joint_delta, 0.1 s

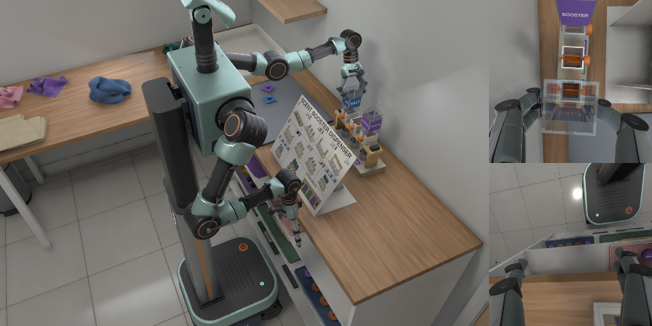R joints -40 8 135 0 -95 -80, 205 -280 40, 1 -11 -99, 9 99 -11, 126, tips 0 -75 146, 12 74 147, -12 74 147. L joints 65 -9 39 11 -101 6, 681 81 251, 0 -26 -97, -100 7 -2, 50, tips 0 34 145, 12 -33 147, -12 -33 147. Torso joints 830. Base. Camera -251 -1088 1315, 24 66 -71, 92 -40 -6

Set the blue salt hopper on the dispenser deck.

R501500500500499500500i500500500m500500500 L498499505499497501486t500494499i500505499m500505499 B500500500
